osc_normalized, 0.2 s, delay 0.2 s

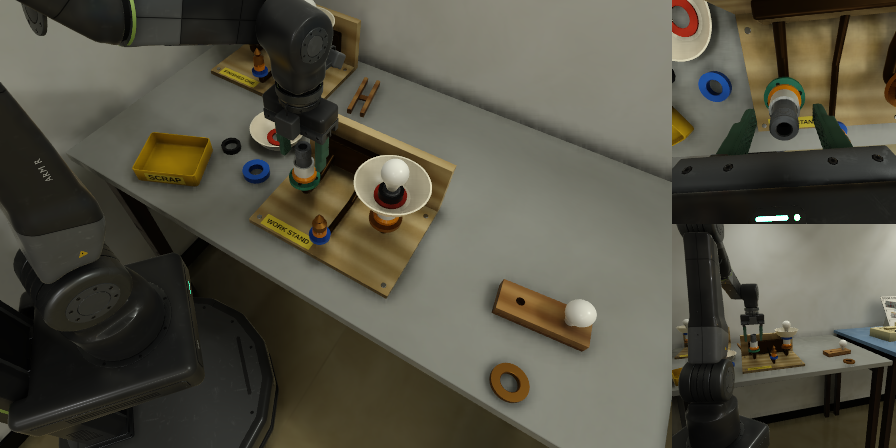R 438 112 136, -1 1 -100, 64 -77 -1, 63. Camera 320 -379 661, 20 53 -83, 95 -32 2

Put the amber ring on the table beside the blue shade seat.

[0.001, -0.002, -0.064, -0.001, -0.007, 0.000, 0.29]
